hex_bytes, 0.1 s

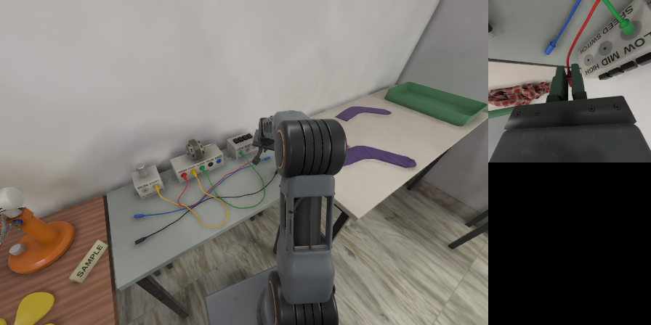R 84 509 649, -3 85 52, -97 -15 20, 10. Base. Camera 589, 0 68 73, 100 0 0

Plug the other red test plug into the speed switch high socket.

8157DF7BF8008226D6FFF800800800
